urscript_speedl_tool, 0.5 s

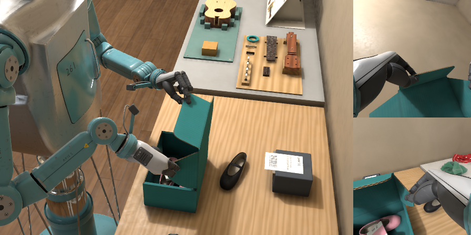R -7 822 825, 52 74 43, 63 1 -78, 0, tips 17 37 125, 17 51 125, 6 44 63. L 28 749 1019, 46 37 -81, -51 85 10, 0, tips 16 -40 124, 18 -53 126, 7 -45 63. Base. Camera 1801, 0 62 78, 100 0 0

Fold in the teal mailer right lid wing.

speedl(in_tool([0.016, -0.034, 0.013, -0.08, 0.01, 0.07]), a=5) # right
rq_move(255) # right
set_thumb([0.001, -0.031, 0.009]) # right
set_index([-0.003, 0.019, 0.007]) # right
set_middle([0.000, 0.000, 0.000]) # right
speedl(in_tool([0.001, -0.018, -0.002, -0.13, 0.00, -0.13]), a=5) # left
rq_move(254) # left
set_thumb([0.002, -0.001, -0.001]) # left
set_index([-0.001, -0.003, 0.001]) # left
set_middle([0.000, 0.000, 0.000]) # left
set_base([0.000, 0.000, 0.000])
